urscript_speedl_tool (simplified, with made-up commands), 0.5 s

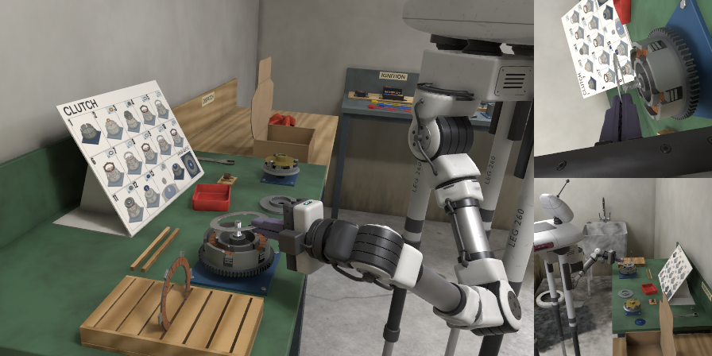R 8 349 699, -75 18 64, 13 98 -13, 1. Base. Camera 424, 2 35 94, 100 -6 0

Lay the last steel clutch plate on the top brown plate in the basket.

speedl(in_tool([-0.003, 0.046, 0.013, -0.01, 0.00, -0.01]), a=5)
rq_move(255)
set_base([0.000, 0.000, 0.000])
